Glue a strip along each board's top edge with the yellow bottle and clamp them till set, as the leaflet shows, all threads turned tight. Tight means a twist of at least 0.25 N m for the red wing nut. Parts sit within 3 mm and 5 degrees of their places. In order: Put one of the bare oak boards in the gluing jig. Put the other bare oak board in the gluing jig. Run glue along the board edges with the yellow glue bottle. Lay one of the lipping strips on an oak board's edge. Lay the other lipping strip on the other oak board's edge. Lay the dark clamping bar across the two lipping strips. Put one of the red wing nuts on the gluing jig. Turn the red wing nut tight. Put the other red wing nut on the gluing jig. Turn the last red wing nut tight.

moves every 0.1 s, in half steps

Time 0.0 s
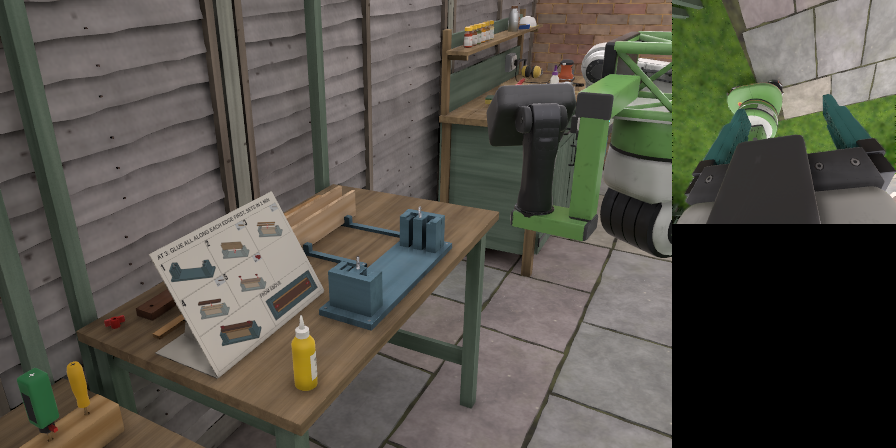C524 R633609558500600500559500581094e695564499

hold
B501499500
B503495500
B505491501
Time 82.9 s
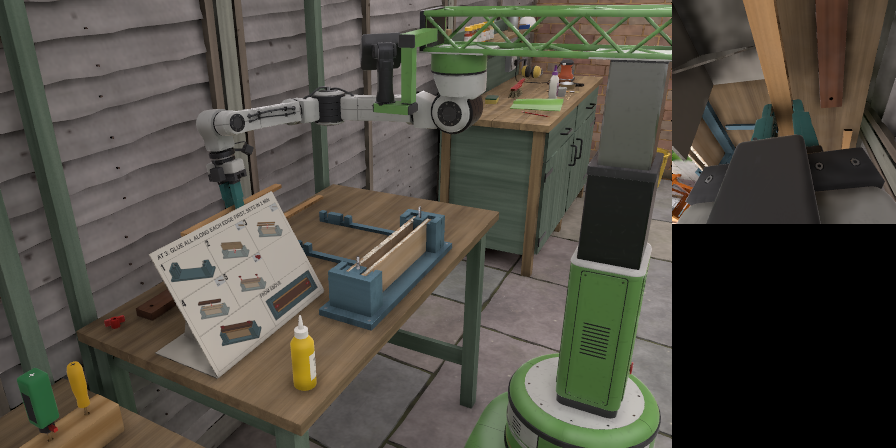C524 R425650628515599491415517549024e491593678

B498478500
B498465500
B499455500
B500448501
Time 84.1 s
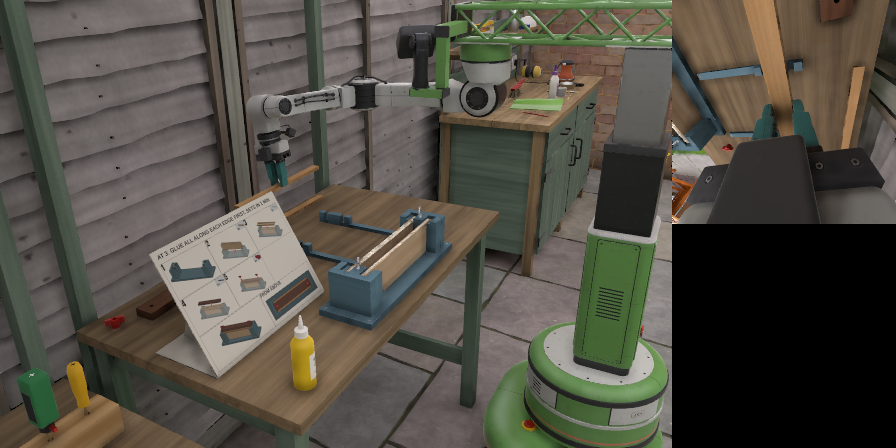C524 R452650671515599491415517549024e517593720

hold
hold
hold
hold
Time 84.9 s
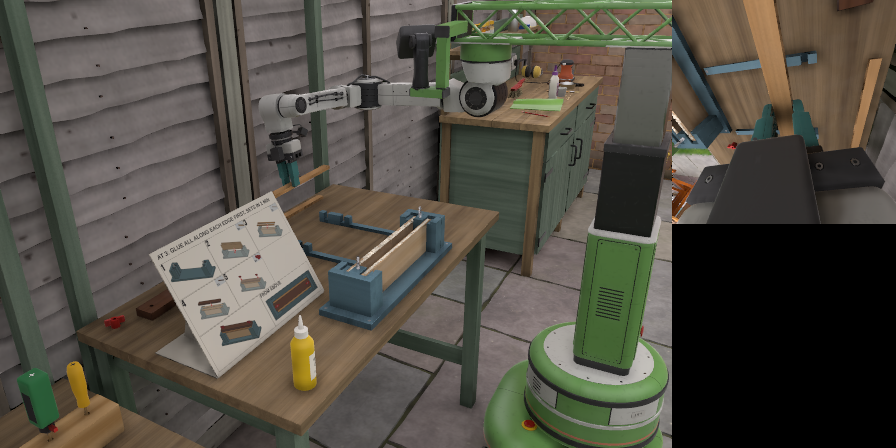C524 R463649669514599491415517549024e520594727

R607492478498502498500e532496556
R611492477
R611492477
R609490476
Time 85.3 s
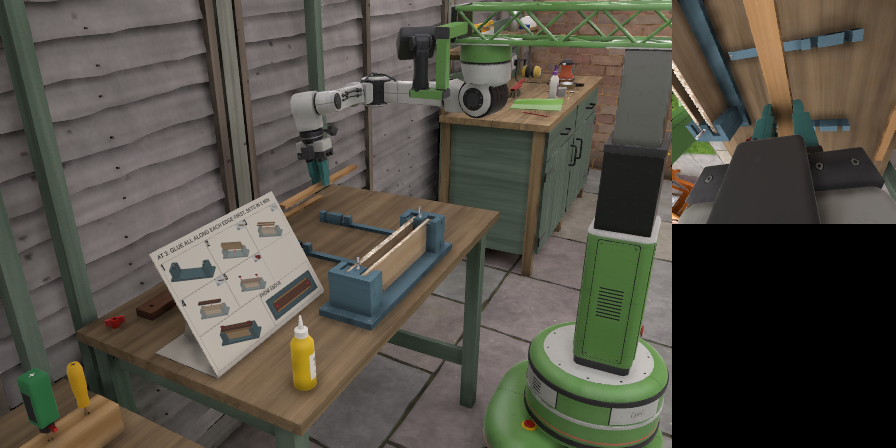C524 R486647664514599490415517550024e527594738

R609492476500500496500e523496531
R609494476
R607492478500502498500
R601492477
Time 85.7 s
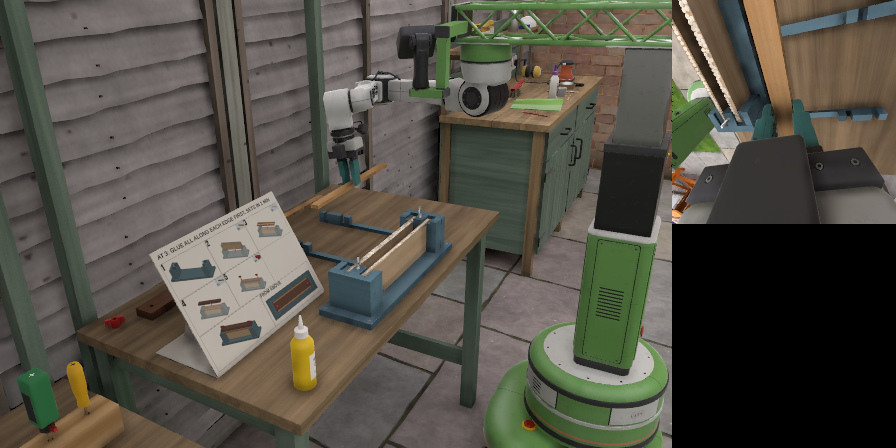C524 R508646659514599491416517551024e532594744

R582494483
R558496488
R531498493
hold
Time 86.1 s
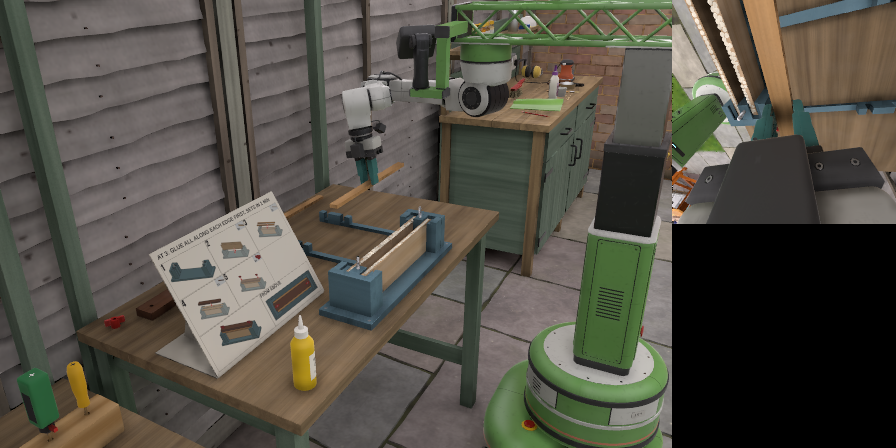C524 R519645657515598491416518551024e533594745

hold
hold
R505506476502500502500
R508516449504500504500
R513526419505500509500e446498427
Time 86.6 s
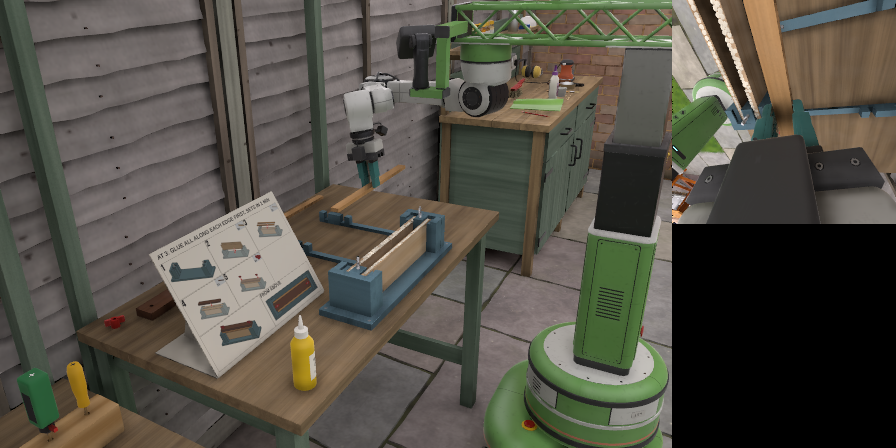C524 R519646654514599491416517551024e529595741

R515532401507500513500
R518536391508500515500
R518538391508500515500
R518548399508500515500
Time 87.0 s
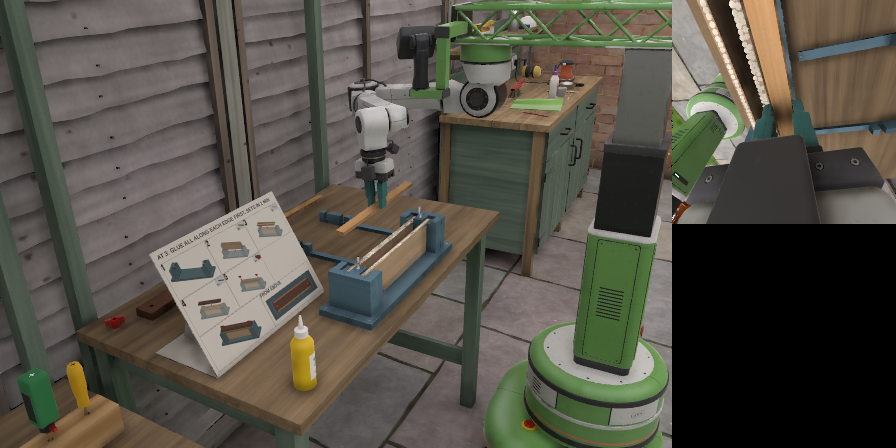C524 R522654633506600497415506552024e516596717

R514558413506500515500
R508560447505500513500
R502552478503500508500
R500532496
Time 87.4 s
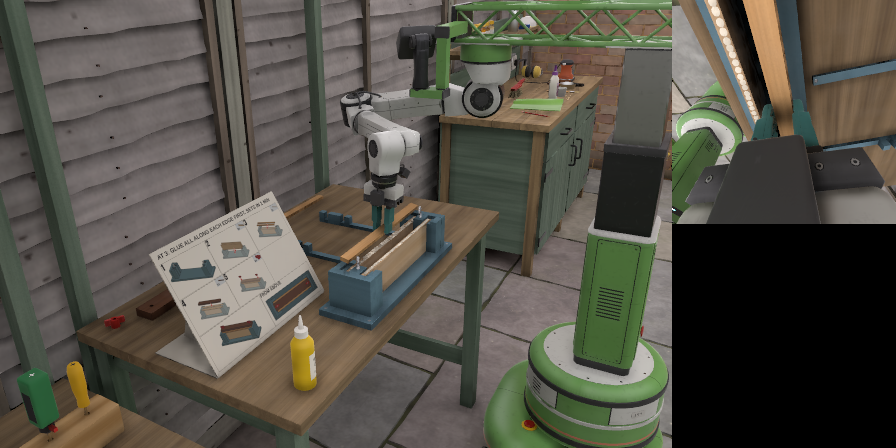C524 R525666618496600502415495552024e512602701

hold
R500500502
hold
hold
hold
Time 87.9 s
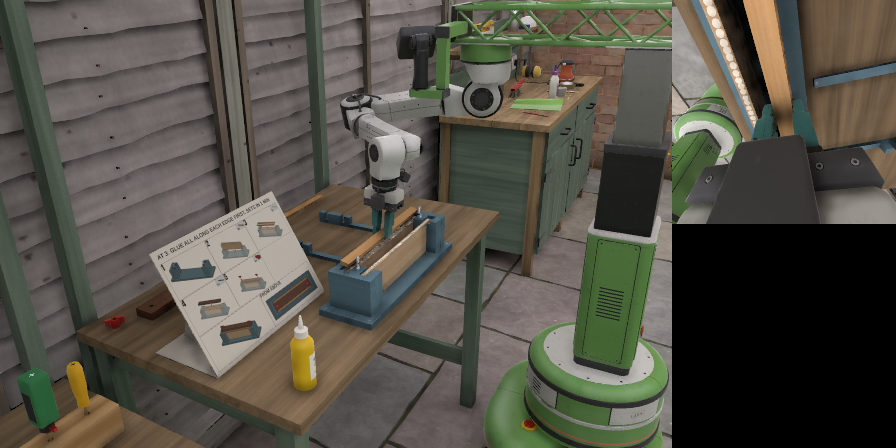C524 R525668618496600502415495552024e512603701

R500488502504500504500
R500480502505500509500
R500496500505498507500
R500516500504498504500e499502494
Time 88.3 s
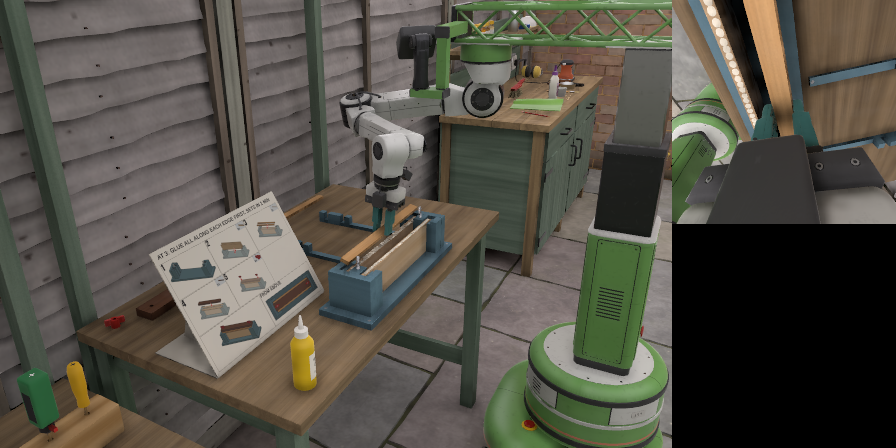C524 R525666618492600505415490551024e511601699

R500518502e500504496
Re500498500
hold
hold
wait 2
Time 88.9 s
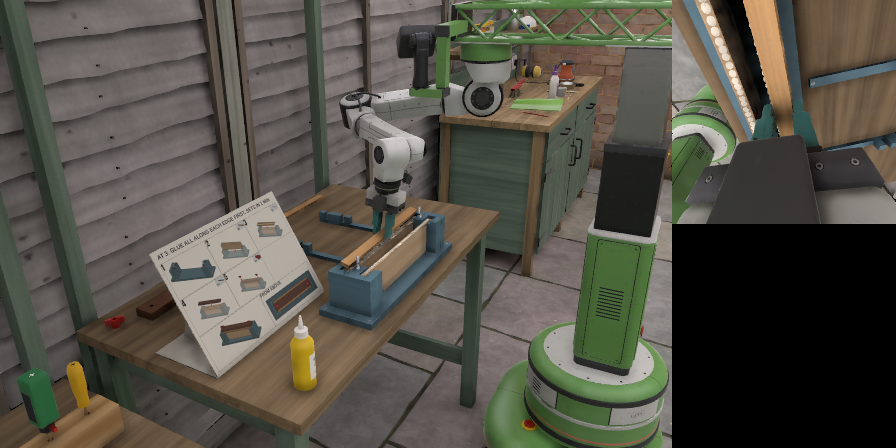C524 R525669618491599506415489551024e511601698

R500502498498502500500
R500506498
R502508500
R502508500
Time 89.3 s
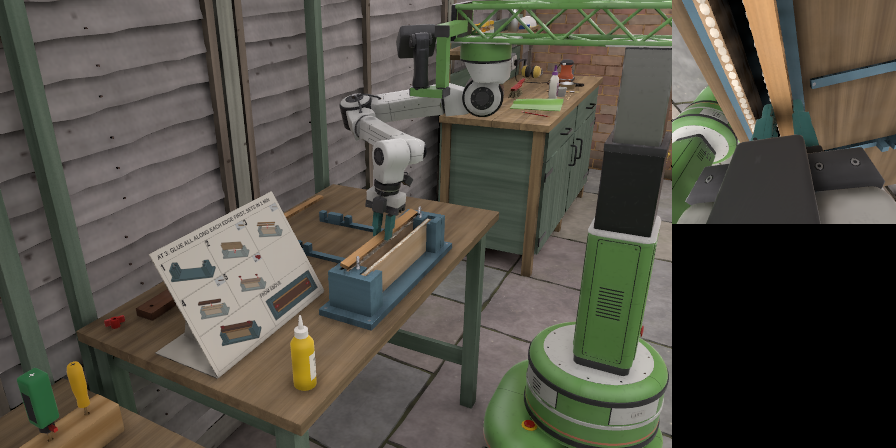C524 R525670618491599505415490552024e512602699

R504506498
R504504496498500498500
R504502496493500487500
R502504500486502478500
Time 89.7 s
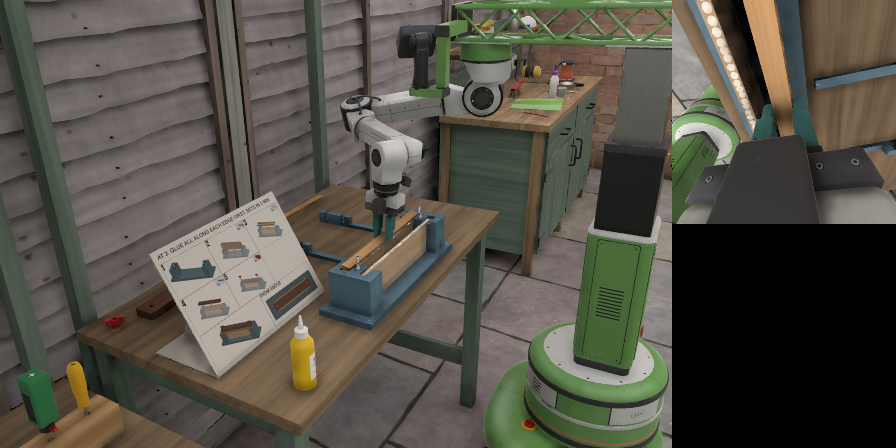C524 R525671618497600502414496552024e512604700

R502504500483502472500
R500504500483502474500
R500506498490502483500
R500508500
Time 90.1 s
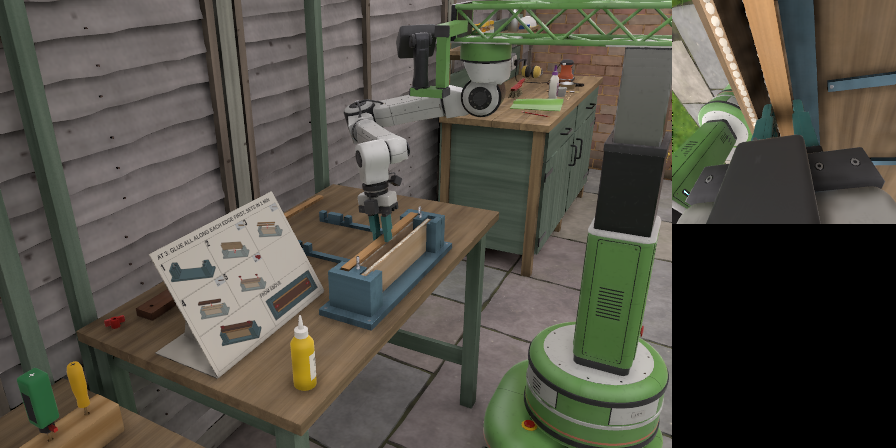C524 R525672618512599493415514551024e515609708

R502506500
hold
R502506500
hold
R500500500500500500500
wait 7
R500498500500500500513
R500500500
hold
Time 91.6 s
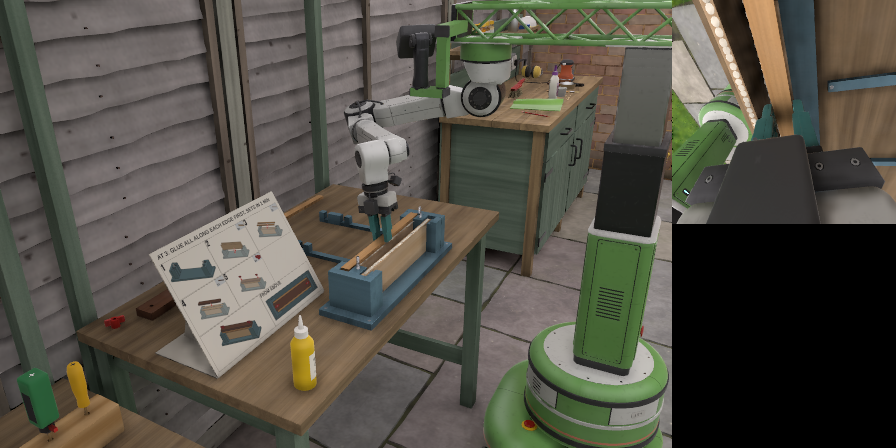C524 R525672618512599492415514551024e515609708

hold
R500498500500500500529
R500486500
R500464502
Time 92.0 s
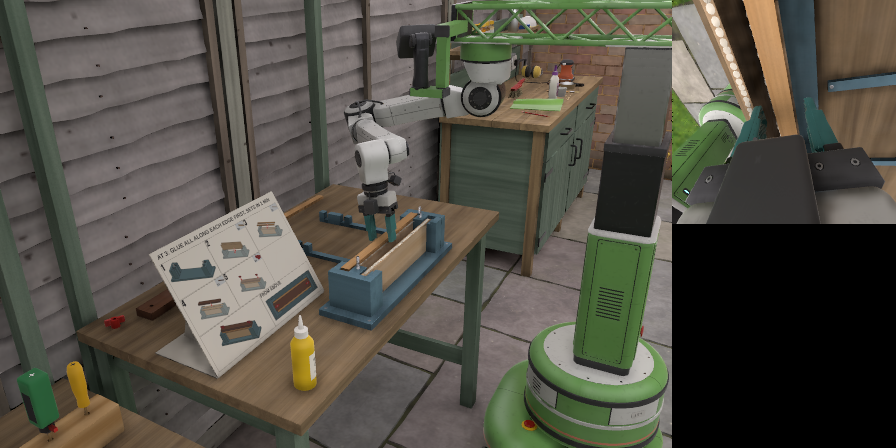C524 R525672618512599492415514551050e515609708

R485452522
R462454554502500502500
R441468580504502502500
R431488595504502502500e529476582
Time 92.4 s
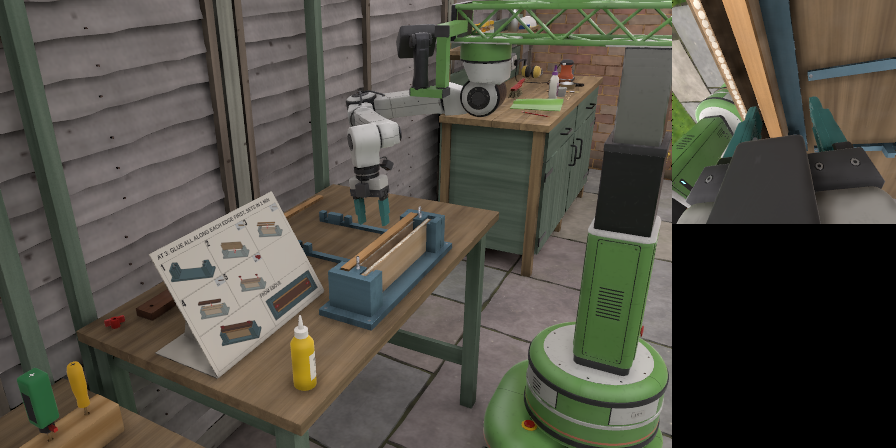C524 R520663625511599493415513552062e517603717

R426502602502500502500e535482581
R426506602502500504500e539486579
R426506602e539490567
R424504602504500502500e537490561
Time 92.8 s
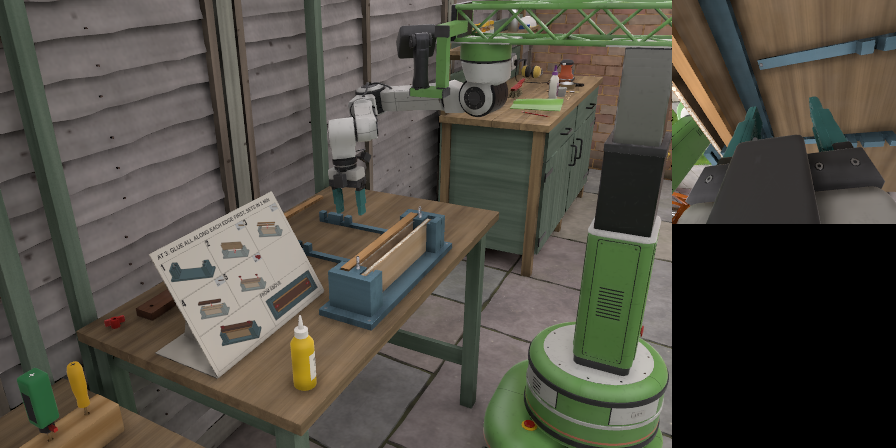C524 R504663646508599494415510552062e525600734

R424504602504500502500e533490548
R426504602504500504500e531490544
R426506602e530490540
R424506602502502504500
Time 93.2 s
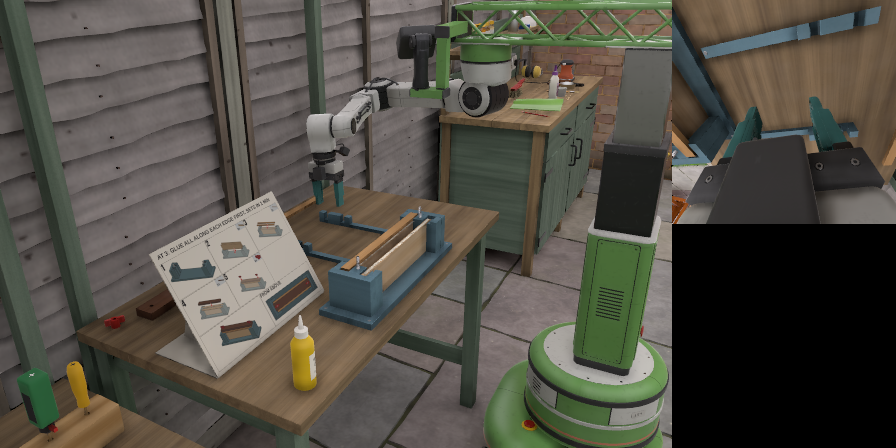C524 R486665671507600496415508552062e532598743

R424502602504502504500
R426504600
R424504600502500504500e511494511
R424506602502500504500e504492504
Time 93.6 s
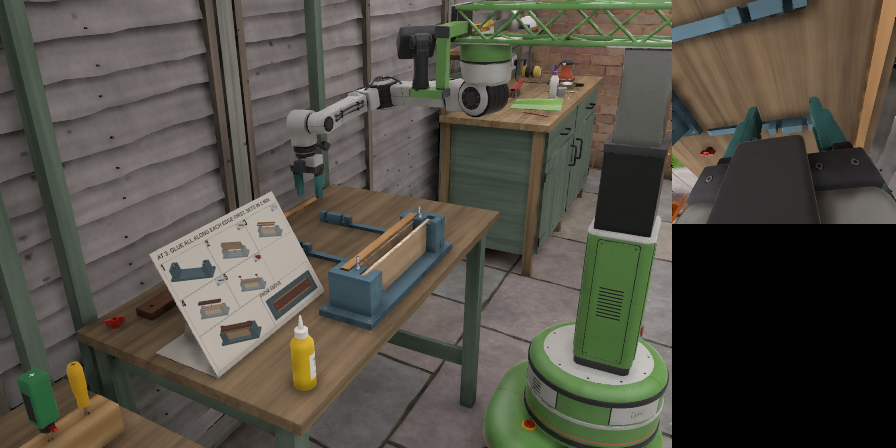C524 R470666692505600497415506553062e535598747

R424504602504500504500e498494498
R424506600504500504500e489500489
R426504598504500504500e484502482
R429504597504502504500e479504475
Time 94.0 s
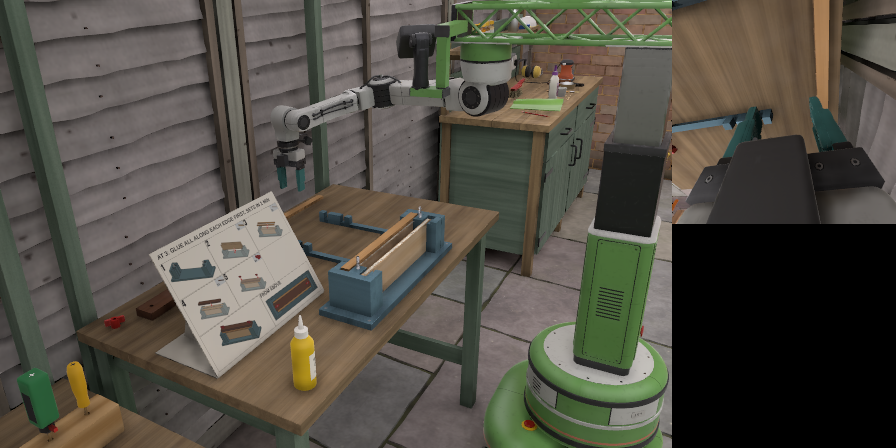C524 R455667714502600498415503553062e533597745

R438502584e477504471
R453502561e479500471
R472502535502500502500
hold
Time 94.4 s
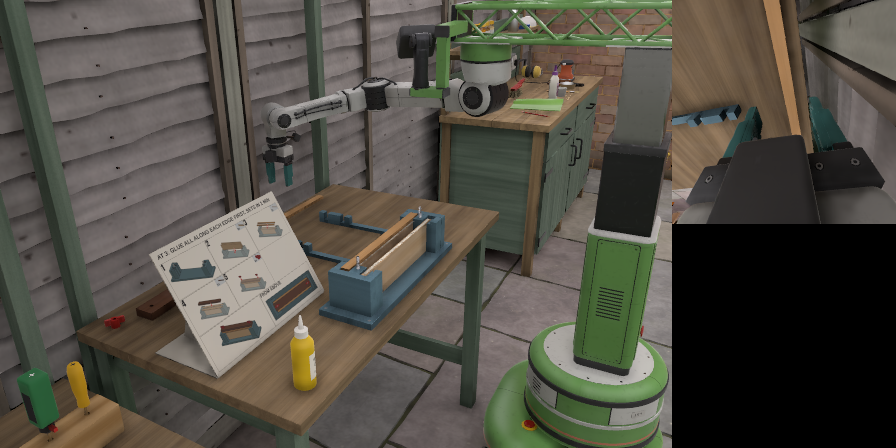C524 R445668727501600499416502554062e529598740

hold
hold
R500502500500500500484
R503518506
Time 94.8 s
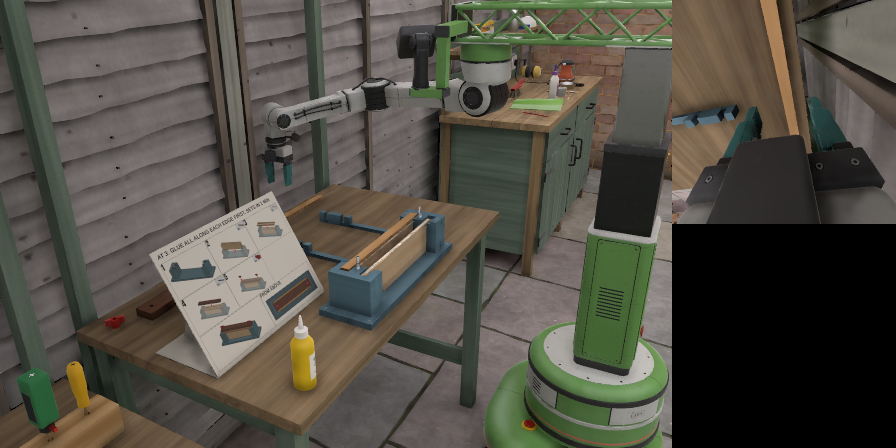C524 R444668728501600500416501554062e529598740

R509538513
R514562522502500502500
R517576526
R517584524
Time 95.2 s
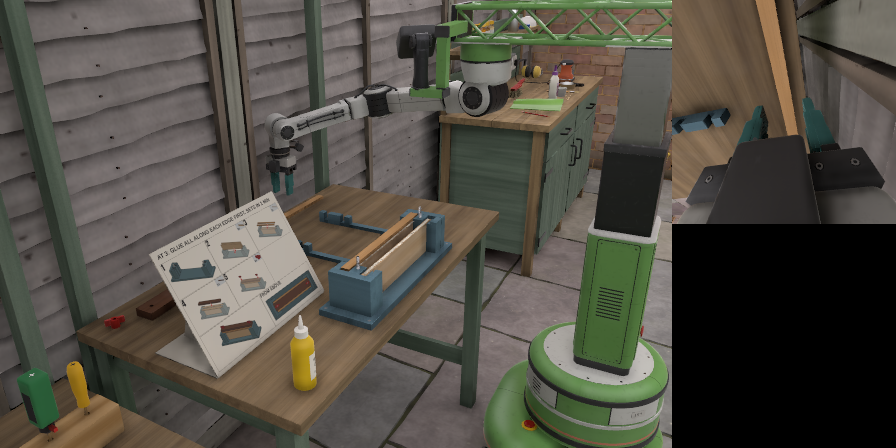C524 R446677731500600500415500553046e531605741

R514582520e508540497
R509574511e499534488
R504562504e498530484
R502548502
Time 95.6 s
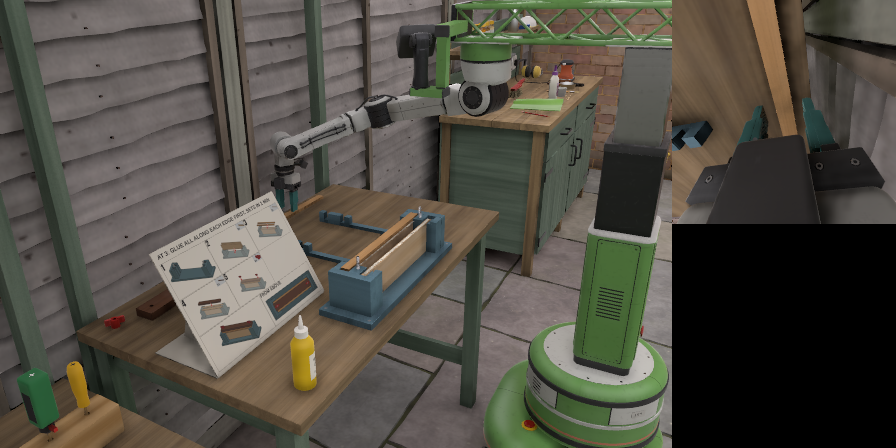C524 R449695735500600500415500553046e532613739

R502534502
R500518500
hold
hold
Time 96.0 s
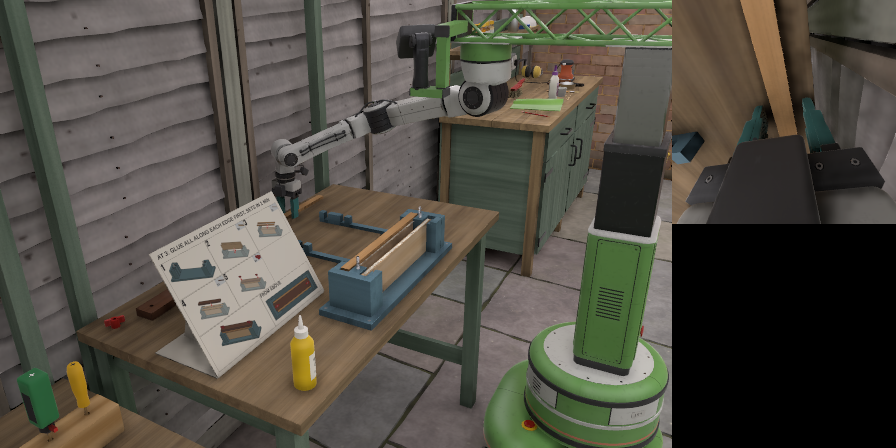C524 R449700735500600500415500553046e531616737

hold
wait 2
R502498500
hold
hold
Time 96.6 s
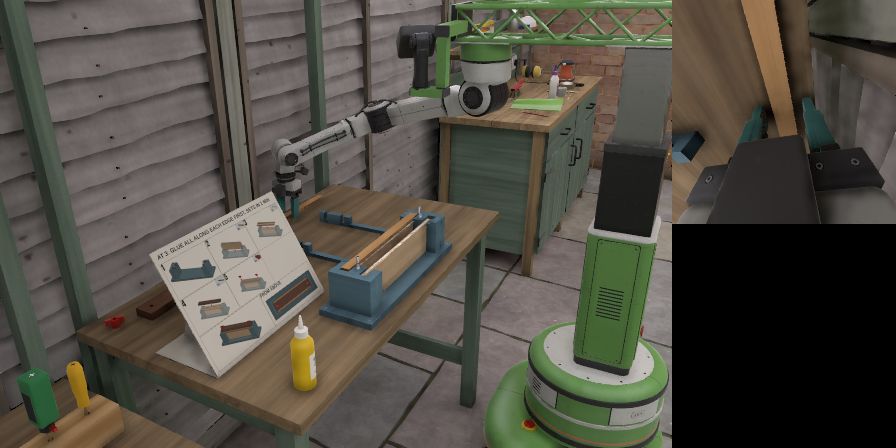C524 R449700735500600500416500554046e531616737

R500498500
hold
R500498500500498500460
R500500500500498500460
R500500500500500500460
hold
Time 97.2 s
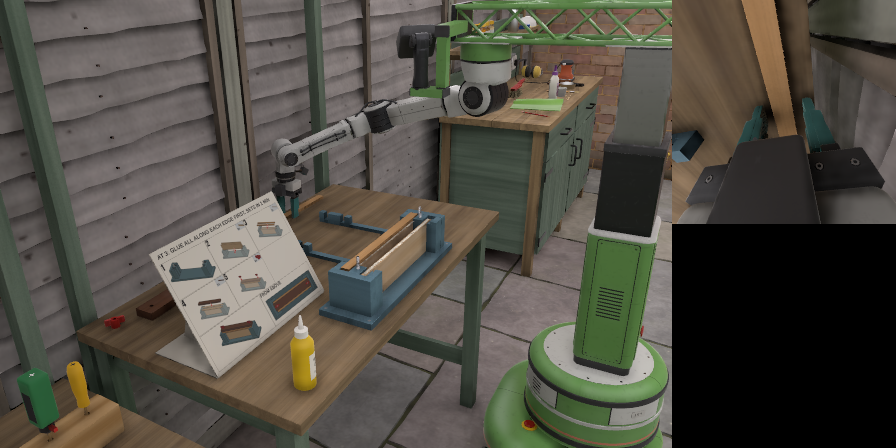C524 R449700735500600500415500553046e531616737

hold
R500498500500500500461
hold
hold
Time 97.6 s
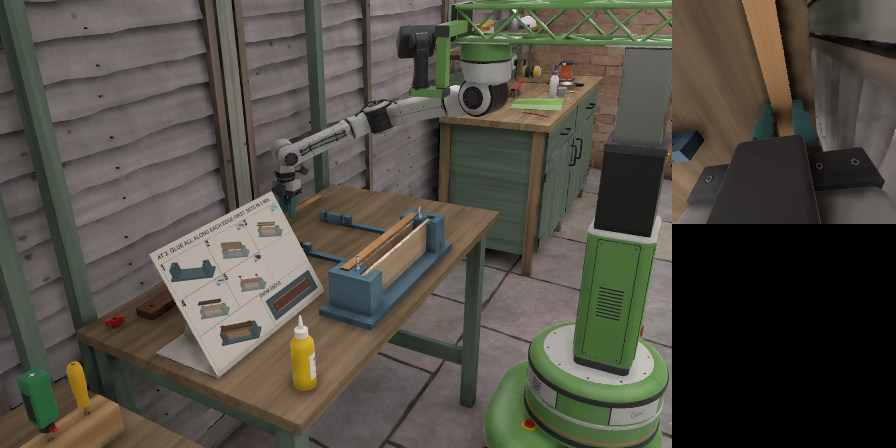C524 R449700735500600500415500553023e531616737

R500494498
R502472496
R509450489
R531440461498500498500e520468540
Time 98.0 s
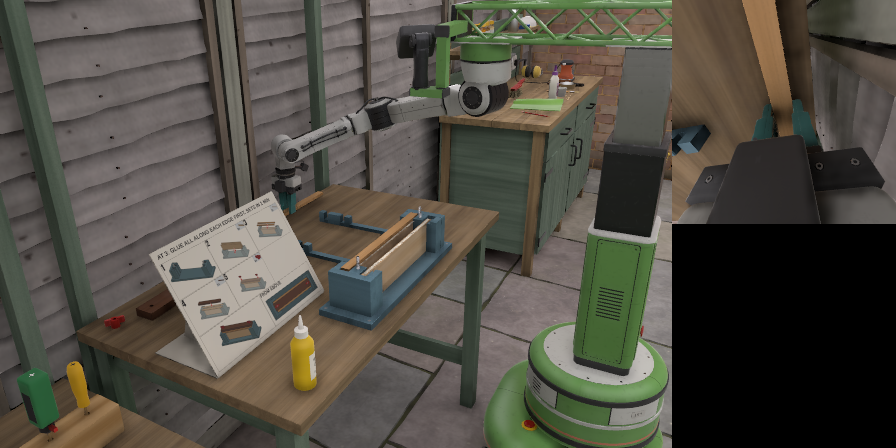C524 R449696735500600501415499553023e533613740

R552444429496500496500e527468545
R565454409497500494500e530474540
R572464402495500493500e521484529
R574468398495498493500e516488520
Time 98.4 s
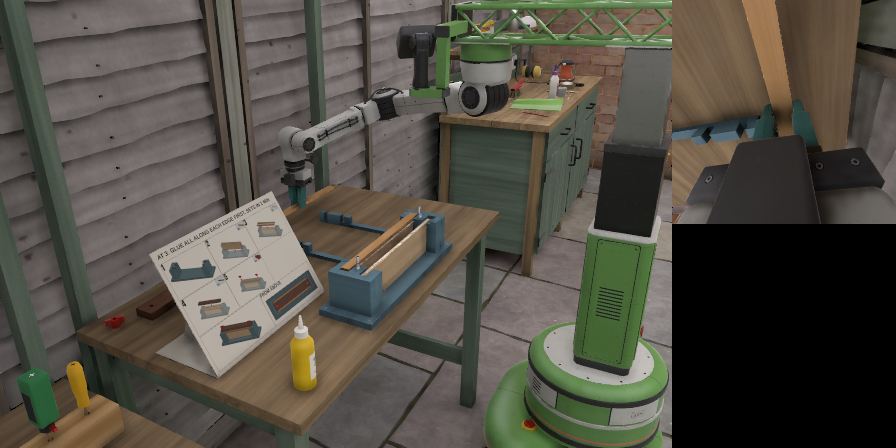C524 R460686720502600499415502553023e539608749

R574468398497498494500e513492514
R572470398497500494500e505492507
R572470398e498494500
R574468398496500496500e494496495
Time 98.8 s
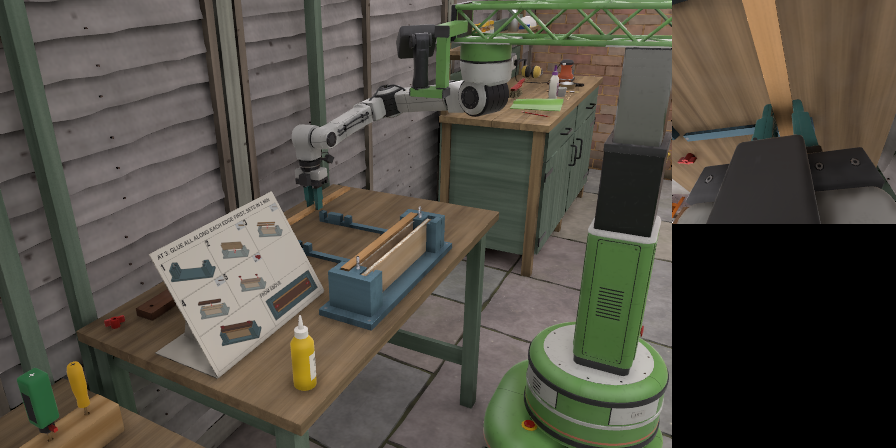C524 R477678696506600497415507553023e540606751

R574468398497498494500e487498488
R572470398495498493500e480496482
R572470396495500493500
R572468396
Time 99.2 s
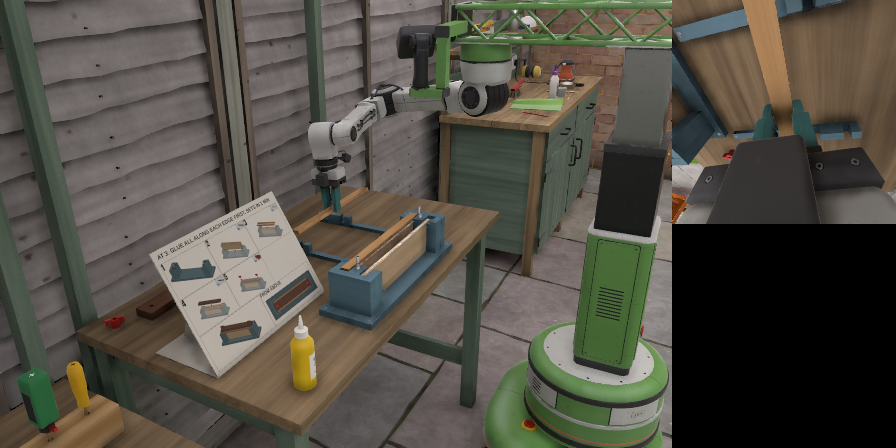C524 R492672674509599494415511552023e537605747

R572468396496500496500
R572468398497498494500e463496457
R572470400497498494500e458494447
R572468400496500496500e457496439
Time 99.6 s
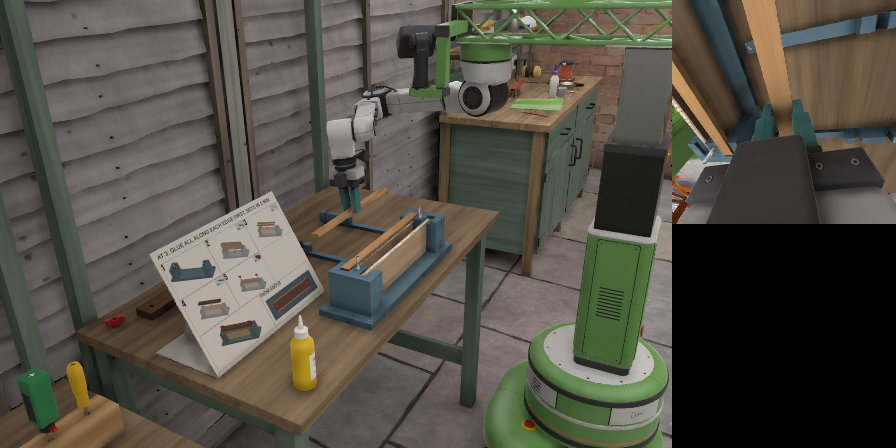C524 R507665653512599493415514551023e529604738

R572468400496500496500e457496437
R572468400496500496500
R572470400497498494500
R572472400497498494500
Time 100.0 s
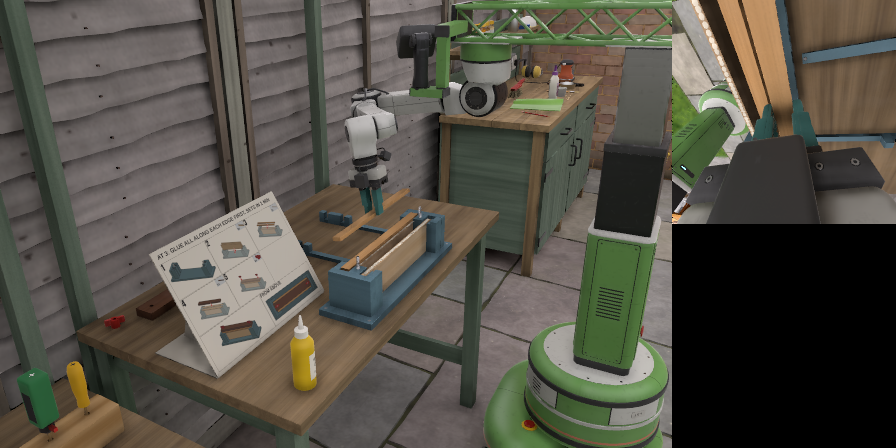C524 R522659631516598491416518551023e519604723

R570480401496500496500
R565514411494500495500e476516415
R553550427495500493500e489538434
R531564457
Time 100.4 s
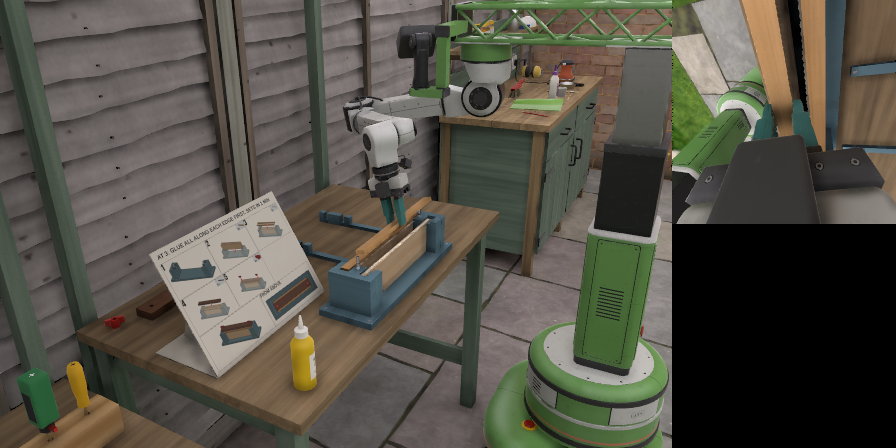C524 R535659614519598489416522550023e514608705

R512558483
R500536498498500500500
hold
hold
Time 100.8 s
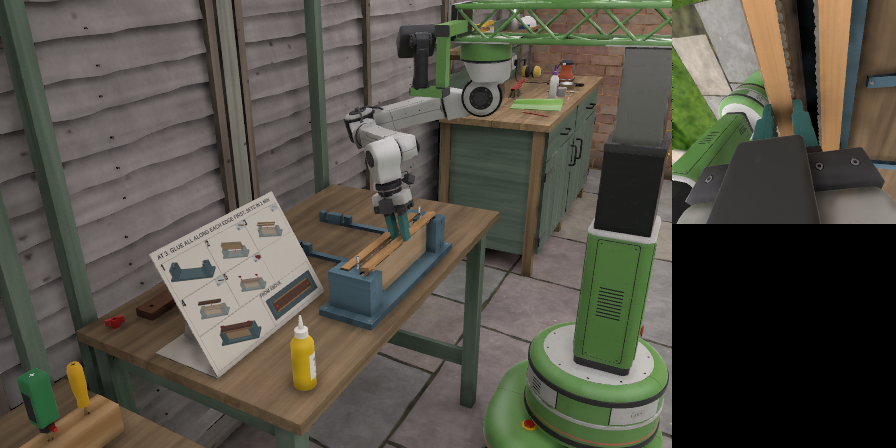C524 R537669611521597487417524550023e515614704

hold
R500500502
R500504502
R502508500
R500508500
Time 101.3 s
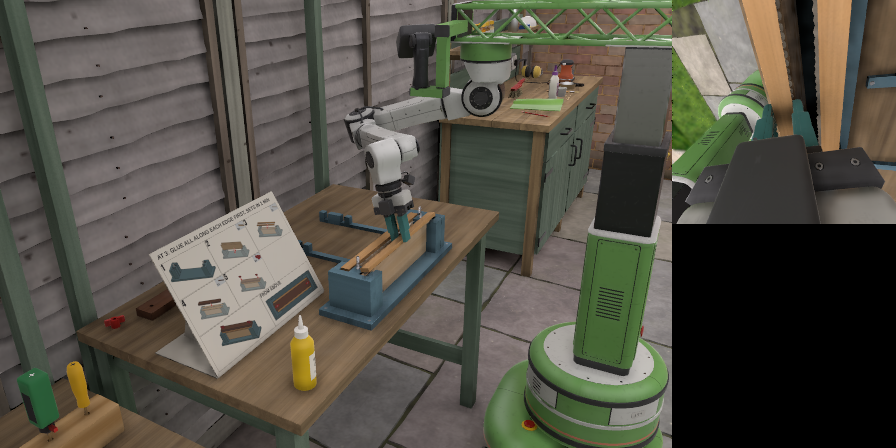C524 R537670611521597487417524550023e515614704

R498506502
R496504504
R496504504504500504500
R498504502510500517500
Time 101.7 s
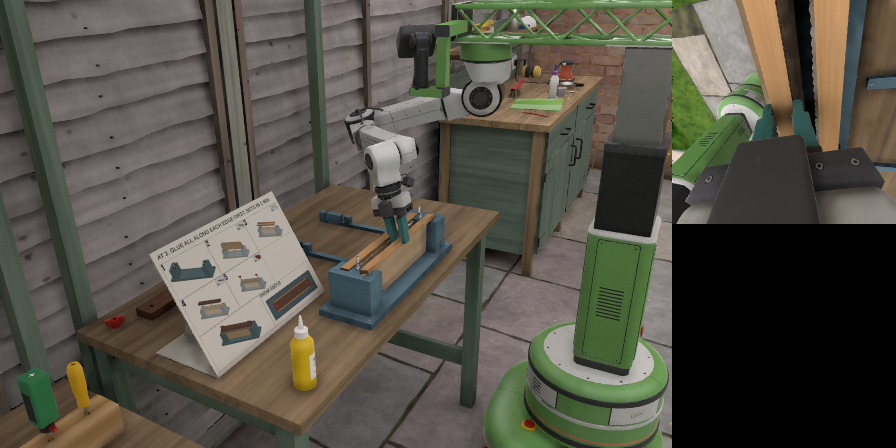C524 R537672611520597488417523550023e515615704

R498504500515498526500
R498504500517498530500
R498504500513498524500
R500508500
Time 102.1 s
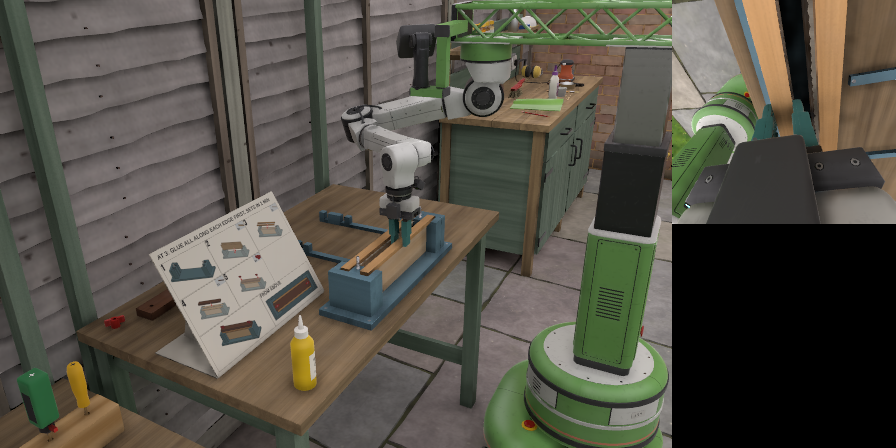C524 R537672611503600498414503552023e513610695

R500508500
Re498494498
hold
hold
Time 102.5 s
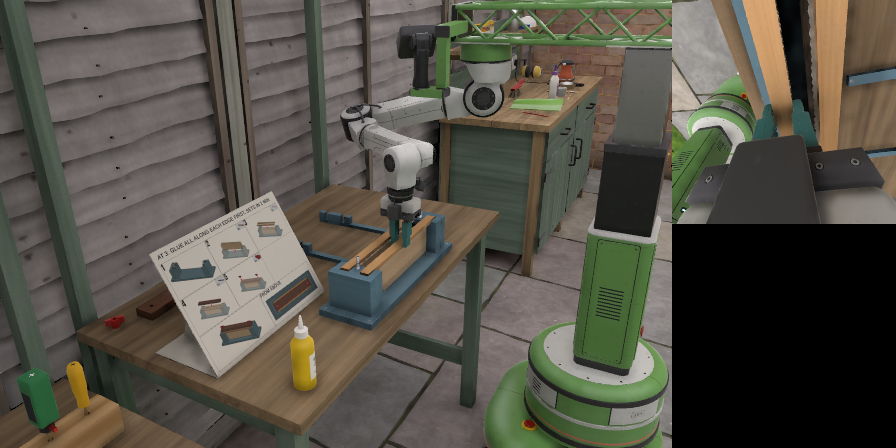C524 R537673611500600500414500552023e512609694

hold
R500500500500500500500
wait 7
R500500500500500500514
hold
hold
hold
hold
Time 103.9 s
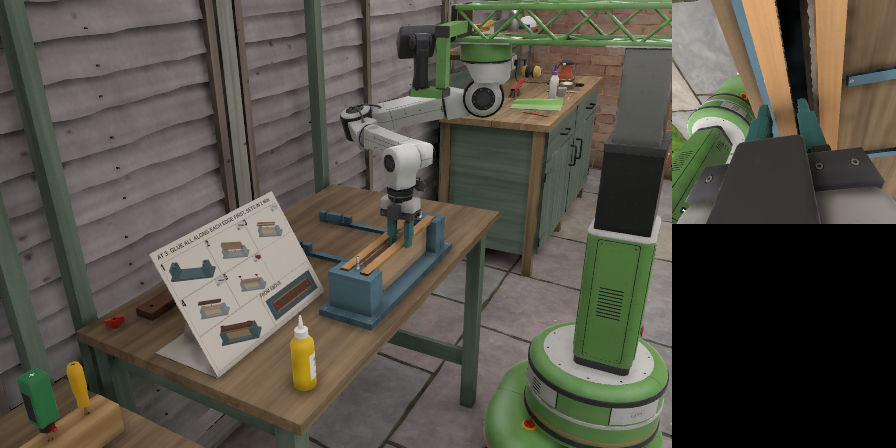C524 R536673611500600500414500552035e512609694

hold
R502494500500500500525
R502478500
R498456498
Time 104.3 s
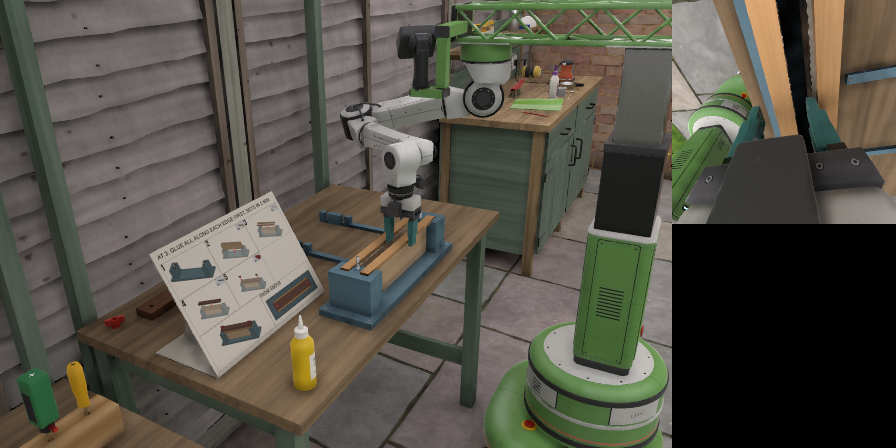C524 R537670611500600500414501552059e512608694

R491426491
R482404480
R472398467e489428473
R463398457
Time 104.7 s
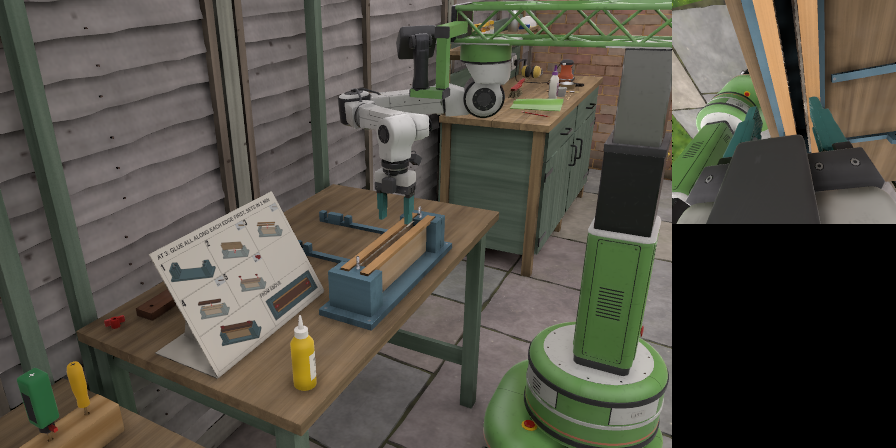C524 R533653607500600500414500552062e510597690

R459398455
R459400455
R461404455
R464410460
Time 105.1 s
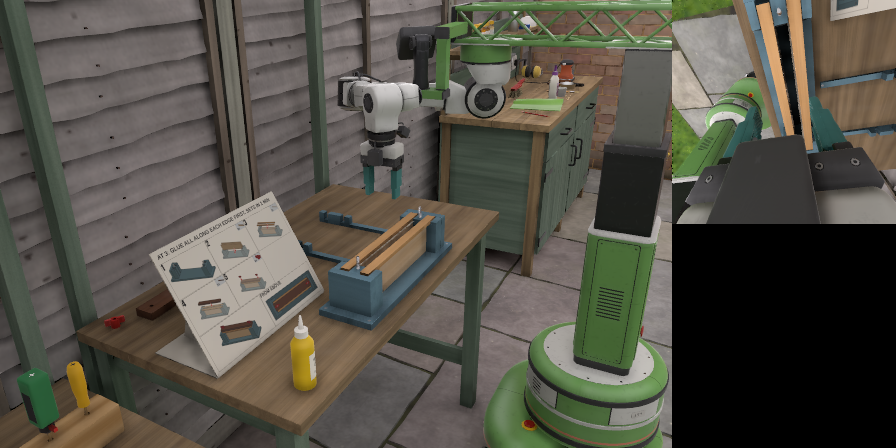C524 R523630596501600500414501552062e510585682

R471430469
R480452478e504466478
R489476489
hold
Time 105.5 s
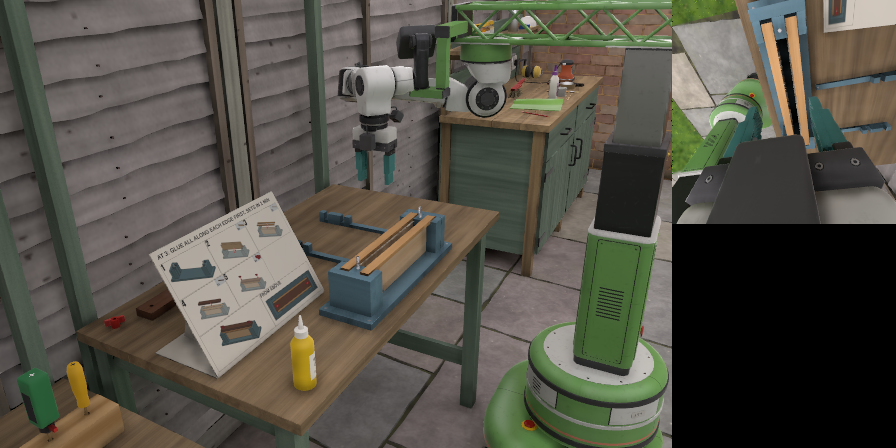C524 R520621593501600500414501552062e510577677

hold
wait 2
B500501500
B500504500
B500508500
